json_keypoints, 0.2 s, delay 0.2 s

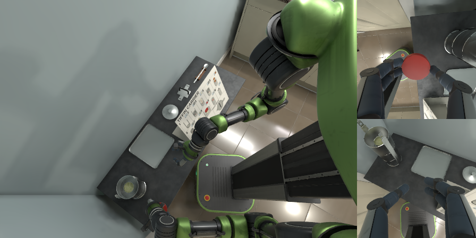R 377 -57 1044, 57 0 -82, 0 -100 0, 31, tips 0 -24 145, 12 24 147, -12 24 147. L 439 192 987, 0 0 -100, 76 -65 0, 53, tips 0 35 145, 12 -35 146, -12 -35 147. Base. Camera 316 123 1937, 6 -38 -92, -100 -5 -4
{"right": {"points": [307.9, -57.0, 1142.7, 376.8, -32.0, 1044.4, 376.8, -82.5, 1044.4], "thumb": [0.0, -24.1, 145.2], "index": [11.5, 23.5, 147.0], "middle": [-11.5, 23.5, 147.1]}, "left": {"points": [439.2, 191.5, 1106.7, 466.8, 168.2, 986.6, 410.9, 215.4, 986.8], "thumb": [0.0, 35.3, 145.2], "index": [11.5, -34.7, 146.4], "middle": [-11.5, -35.4, 146.8]}, "base": [0.0, 0.0, 0.000]}

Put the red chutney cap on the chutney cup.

{"right": {"points": [307.3, -56.9, 1178.7, 376.2, -32.0, 1080.4, 376.2, -82.3, 1080.5], "thumb": [0.0, -24.3, 145.8], "index": [11.5, 23.2, 146.9], "middle": [-11.5, 23.2, 147.0]}, "left": {"points": [439.8, 191.3, 1142.3, 461.7, 172.7, 1022.2, 417.2, 210.2, 1022.4], "thumb": [0.0, 26.6, 144.1], "index": [11.5, -28.0, 145.4], "middle": [-11.5, -26.7, 145.8]}, "base": [0.1, 0.0, 0.000]}
